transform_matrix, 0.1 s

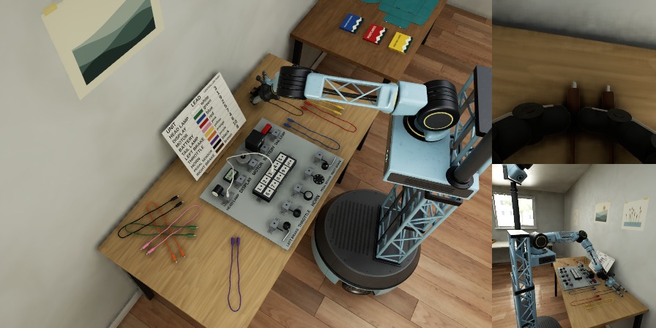R 791 -361 10, 64 -29 -71, -29 -95 13, 5, tips 0 -15 159, 30 125 157, 0 13 161, -30 122 159. Base. Camera 468 1057 1657, 13 -51 -85, -97 -26 0
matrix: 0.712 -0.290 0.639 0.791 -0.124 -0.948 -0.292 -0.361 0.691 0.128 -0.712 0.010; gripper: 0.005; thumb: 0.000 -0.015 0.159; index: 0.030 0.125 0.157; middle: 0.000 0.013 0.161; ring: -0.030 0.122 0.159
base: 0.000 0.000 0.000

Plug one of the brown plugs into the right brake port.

matrix: 0.712 -0.291 0.639 0.791 -0.125 -0.948 -0.291 -0.361 0.691 0.127 -0.712 0.010; gripper: 0.000; thumb: 0.000 -0.006 0.152; index: 0.030 0.119 0.162; middle: 0.000 -0.004 0.149; ring: -0.030 0.120 0.162
